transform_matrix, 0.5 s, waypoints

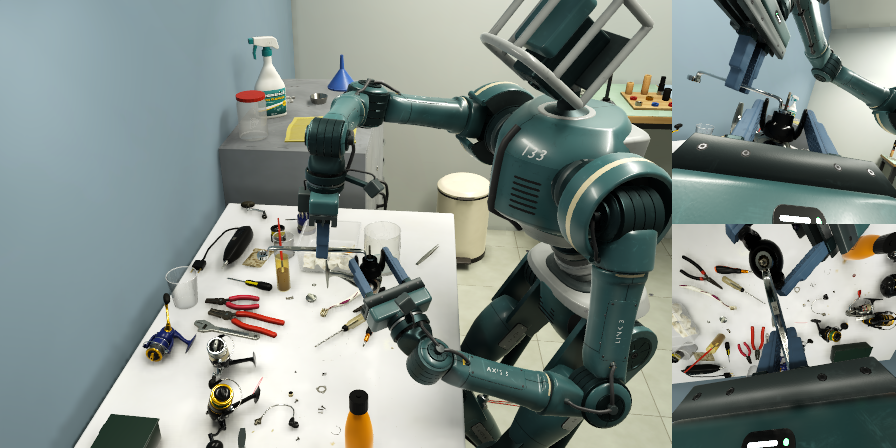R 508 47 1033, 8 1 -100, 26 97 3, 12. L 426 71 1008, 22 -87 43, -97 -20 9, 56. Base. Camera 691 967 1609, -19 -85 -49, -97 23 -2
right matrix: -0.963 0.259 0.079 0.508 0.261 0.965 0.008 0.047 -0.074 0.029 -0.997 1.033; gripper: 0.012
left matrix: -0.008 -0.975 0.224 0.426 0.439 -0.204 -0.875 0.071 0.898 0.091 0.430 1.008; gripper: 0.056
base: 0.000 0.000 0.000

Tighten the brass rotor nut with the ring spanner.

right matrix: -0.951 0.240 0.193 0.503 0.243 0.970 -0.008 0.049 -0.189 0.039 -0.981 1.038; gripper: 0.000
left matrix: -0.008 -0.975 0.223 0.425 0.440 -0.204 -0.875 0.071 0.898 0.091 0.430 1.009; gripper: 0.046
